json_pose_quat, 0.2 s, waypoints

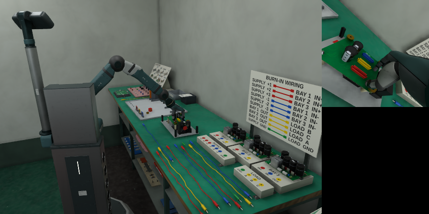R 203 -614 879, 0 0 -100, 20 -98 0, 22, tips 17 20 125, 15 71 125, 6 44 74. Base. Camera -1343 -415 1527, 94 -5 -33, -6 -100 -3
{"arm": {"position": [0.203, -0.614, 0.879], "rotation": [0.001, -0.995, -0.102, 0.000], "gripper": 0.022, "thumb": [0.017, 0.020, 0.125], "index": [0.015, 0.071, 0.125], "middle": [0.006, 0.044, 0.074]}, "base": [0.000, 0.000, 0.000]}

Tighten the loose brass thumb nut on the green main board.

{"arm": {"position": [0.190, -0.629, 0.879], "rotation": [-0.003, -0.996, -0.091, 0.001], "gripper": 0.019, "thumb": [0.015, 0.024, 0.125], "index": [0.015, 0.070, 0.125]}}
